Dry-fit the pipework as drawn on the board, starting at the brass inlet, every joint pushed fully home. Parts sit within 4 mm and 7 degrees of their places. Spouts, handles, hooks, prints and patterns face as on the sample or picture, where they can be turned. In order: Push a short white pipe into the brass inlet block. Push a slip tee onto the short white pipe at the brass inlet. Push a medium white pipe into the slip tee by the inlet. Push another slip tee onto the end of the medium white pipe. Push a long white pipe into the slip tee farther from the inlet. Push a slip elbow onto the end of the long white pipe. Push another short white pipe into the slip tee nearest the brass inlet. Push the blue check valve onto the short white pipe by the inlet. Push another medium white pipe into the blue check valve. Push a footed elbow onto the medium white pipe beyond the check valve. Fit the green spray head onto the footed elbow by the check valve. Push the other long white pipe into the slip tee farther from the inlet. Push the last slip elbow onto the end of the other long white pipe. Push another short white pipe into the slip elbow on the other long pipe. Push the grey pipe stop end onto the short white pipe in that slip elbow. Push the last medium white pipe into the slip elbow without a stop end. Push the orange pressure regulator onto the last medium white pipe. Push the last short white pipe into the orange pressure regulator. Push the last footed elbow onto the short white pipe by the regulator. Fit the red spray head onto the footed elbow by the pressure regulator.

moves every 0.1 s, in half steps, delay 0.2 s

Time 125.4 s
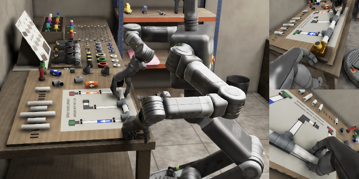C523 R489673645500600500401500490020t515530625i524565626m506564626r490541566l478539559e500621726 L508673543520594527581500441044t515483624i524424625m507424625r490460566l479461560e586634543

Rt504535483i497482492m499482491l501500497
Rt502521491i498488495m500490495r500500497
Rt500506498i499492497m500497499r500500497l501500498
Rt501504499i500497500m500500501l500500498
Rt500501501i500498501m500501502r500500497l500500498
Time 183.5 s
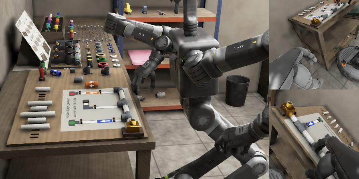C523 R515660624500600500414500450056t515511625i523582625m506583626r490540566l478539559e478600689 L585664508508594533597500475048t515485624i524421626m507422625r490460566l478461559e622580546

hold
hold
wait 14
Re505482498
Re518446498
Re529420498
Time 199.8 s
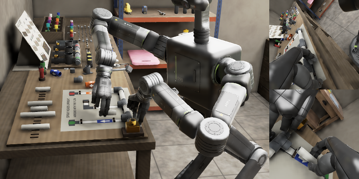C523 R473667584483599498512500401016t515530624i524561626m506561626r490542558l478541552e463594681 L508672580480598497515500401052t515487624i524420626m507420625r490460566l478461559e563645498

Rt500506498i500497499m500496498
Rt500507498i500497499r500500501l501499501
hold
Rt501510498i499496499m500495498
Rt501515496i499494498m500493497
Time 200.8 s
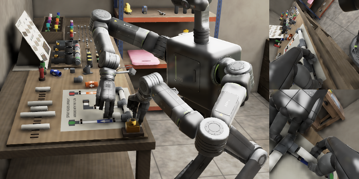C523 R476670584484599498512500401016t515530624i524561626m507561626r490543557l478542552e462595680 L508672580480598497515500401052t515487624i524420626m507420625r490460566l478461559e563645498

Rt500507498i499497499m499495498
R504500501499500502500t500505499i500498499m500497499r500500501l500499501
R504504500499502504500t500504499r500499503l500499502
R506506500500502504500t500504499r500499504l501499503 L500498500
R506506500500500504500t500503499i500499500m500498499r500499504l501499503 L500498500499500502500
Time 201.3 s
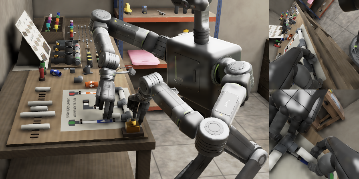C523 R475670584484599498512500401017t515529625i524561626m506561626r490543556l478542551e462596680 L508672580480598497515500401052t515487624i524420626m507420625r490460566l478461559e563645498

R504504500499500504500r500499503l501499503e500496494 L500498500
Rt500506499i499498500m500497499e501494496 L500498500
R506500500t501509498i499497499m500496499l500500501
R508500501t501510497i499496498m500495498r500501498l500501498 L500498500
R510498502502502501500t500507498i500497499m500496498 L498496499
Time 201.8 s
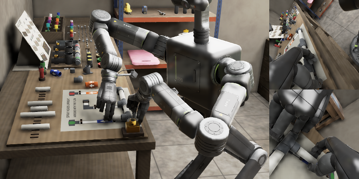C523 R476672584481598497511500401018t515528625i524561626m507561626r490541562l479540556e462596679 L507672580479598497515500401052t515487624i524420626m507420625r490460566l478461559e563645498

R512498502502504501500r500501498 L496498500
R513498500500504500500t501510498i499496499m499495498r499500498l500500499 L494498500
R515498501t502515496i499493498m499492497l500500499 L494498498m499500500
R514498503500502500500t503516496r500501498l500501498 L494498498
R512498502t504514496r500501498 L494498498
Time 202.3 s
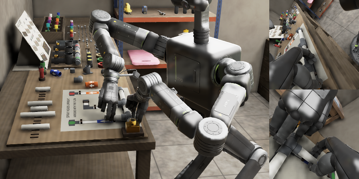C523 R478672584480598498509500400017t514529624i524561625m507561626r490542559l479541554e462596678 L506672580480598497515500401051t515487624i524420626m507420625r490460566l478461559e562645499

R508498501t504512497i499495498m500493497r500501498l500501498 L498498499
R504498501501498498500t504509498i499496499m500494498 L504498500m497499501
R500498500t505508498i500497499m500495498 L508498501
R502498501500498500500t504507499l501500500 Lm497499501
Rt503506499i500497499r500500501l501499501
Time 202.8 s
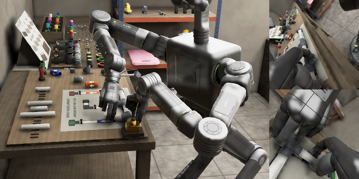C523 R478672584480598498508500400016t513530624i523561625m507561626r490543556l478542551e461596678 L506672580480598497514500401052t515487624i524420626m507420625r490460566l478461559e562645499

Rr500500502l501499502
Rt503506499m499496499r500499502
Rt501503499i500499499m500498499r500500501 Lm500499500
Rt500501500i501500500m501500500r500500498l500501499
Rt500499500i500501500m500501500
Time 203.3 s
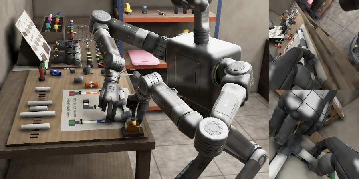C523 R478672584480598498509500400017t514529625i524561625m506561626r490542558l479541553e462596679 L507672580479598497515500401052t515487624i524420626m505420626r490460566l478461559e563645498

Rt500499500i500502500m500502500 Lm501500500
Rt500498500i499503500m500503500
Rt500497500i500503500m500503500 Lm501500499
Rt501493499i500508500m500509499r500499503l500498502
Rt501491499i500511500m500512499l500499503
Rt501494500r500497505l501498505
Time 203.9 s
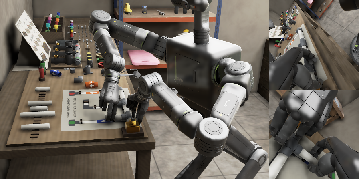C523 R478672584480598498509500400023t514526625i524564625m507564626r490542556l478542552e462596679 L507672580479598497515500401052t515487624i524420626m506420625r490460566l478461559e563645498

Rr500499506l500500503
Rl500500503
Rm499500500r500501503l500500502
Rr500500502 Lm500500501
hold
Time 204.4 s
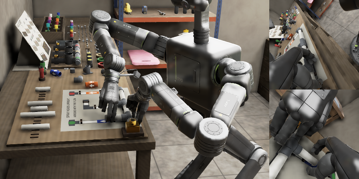C523 R478672584480598498509500400042t515518625i524575625m507576625r490540564l478540557e462596679 L507672580479598497515500401052t515487624i524420626m507420625r490460566l478461559e563645498

R502496501l500500501
R502490501
R499482502501500496500
R492472505501498492500l501499501
R479472509503498482500e508500531
R467482515503496469500e503528537
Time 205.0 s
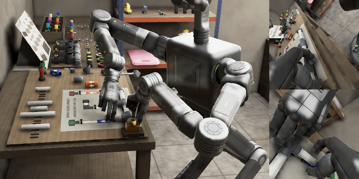C523 R478670584481598498509500400042t515518625i524575625m506576625r490540566l478540559e462595679 L507672580479598497515500401052t515487624i524420626m507420626r490460566l478461559e563645498

R459494519504494461500e498544533
R457500523505494459500
R465504519504494465500
R476516512503496475500
R489522507503498486500
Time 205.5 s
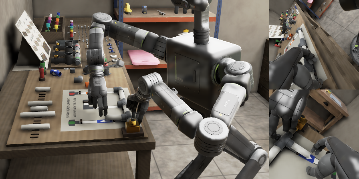C523 R470667588508600501513500401042t515518625i524575625m506576625r490540566l479539560e463601687 L507672580479598497515500401052t515487624i524420626m507420626r490460566l478461559e563645498

R497518503 Lm499500499
R502510501
R504504500500500500500
hold
R503498499
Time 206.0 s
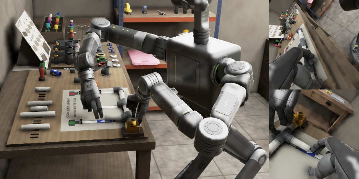C523 R467671590520598503515500401042t515518625i524575625m506576625r490540566l479539560e462607687 L507672580479598497515500401052t515487624i524420626m506420625r490460566l478461559e563645498

hold
R504498500 Lm500500501
R510498502 L500498500
R516498502 L494498498
R524498505 L484498496
R524500505 L481498495
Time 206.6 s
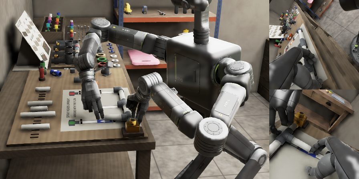C523 R468672591520598503515500401042t515518625i524575625m506576625r490540566l479539560e462607687 L506672580479598497515500401052t515487624i524420626m506420625r490460566l478461559e563645498

R522500504 L483498494m498499500
R521502501 L487498495m498498500
R521504501501496498500 L487498495m496499501
R523504502i504501501 Lm495499501
R523504502 L487498495m494499501
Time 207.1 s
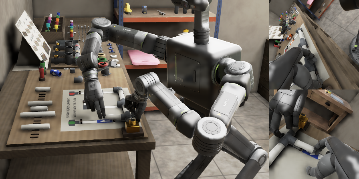C523 R471671591520598502513499401042t515518625i521575625m506576625r490540566l479539560e462607689 L505672580480598497513500401052t515487624i524420626m510420625r490460566l478461559e561645499

R525502503i505500501 Lm493499501
R525504503i506500500
R525506503 L484498496m492500501
R526506503i507499500
R526506503 Lm492500501
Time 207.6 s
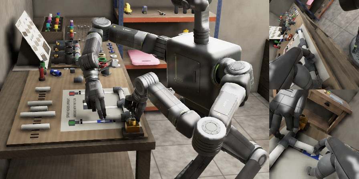C523 R471671590520598501512499401043t515518625i520576625m506576625r490540566l479539560e462607689 L505672580481598498512500401052t515487624i524420626m510420625r490460566l478461559e561645499

R526506503i508498501 Lm491499501
R528508504 Lm492499501
R530508505 Lm492499501
R530508505i507499500 Lm491500501
R530508505i508499500
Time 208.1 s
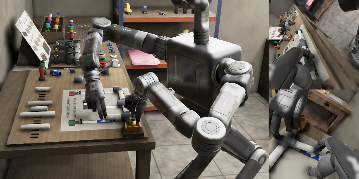C523 R472671590520598501511498401042t515518625i521575626m506576625r490540566l479539560e462607689 L505672580481598498512500401052t515487624i524420626m509420625r490460566l478461559e561645499

R533508504
Ri508500500 L481496493500492506500m490500501
R532510506i509500500 L479498492m490500501
R536510507e497492490 L474498490m490500501
R538510508 L472498490m490500501
